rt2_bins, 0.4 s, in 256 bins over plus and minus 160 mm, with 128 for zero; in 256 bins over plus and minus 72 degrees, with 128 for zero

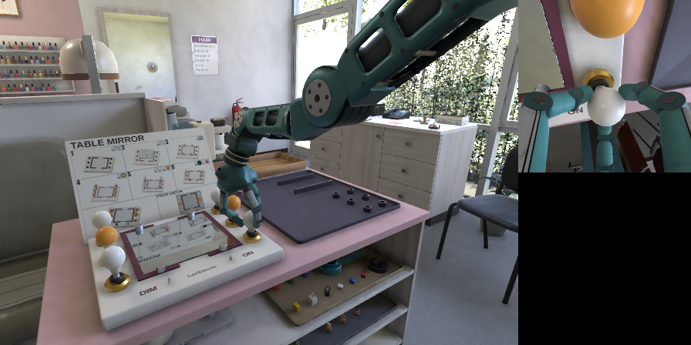R 607 35 86, -13 -22 -97, -49 -83 26, 38, tips 0 -25 152, 24 14 152, -25 15 153. Base. Camera 10 359 427, 82 -48 -30, -51 -86 -2

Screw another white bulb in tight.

0 128 128 128 128 128 148 178 128 122 129 133 132 129 123 132 129 128 128 128
